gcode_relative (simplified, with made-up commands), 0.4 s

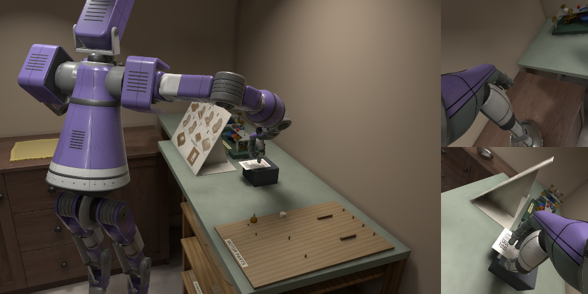R 201 -553 131, 1 0 -100, 77 64 0, 28, tips 15 26 125, 24 68 125, 6 68 125, -10 40 66. L 495 175 246, 0 0 -100, -100 0 0, 96, tips 15 12 123, 21 -106 124, 4 -106 125, -13 -107 122. Base. Camera -1098 -694 725, 90 20 -39, 23 -97 4

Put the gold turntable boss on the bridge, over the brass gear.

T1 G91 G1 X-111.4 Y-17.8 Z-1.0 A0.0 B0.0 C0.0 S27.8
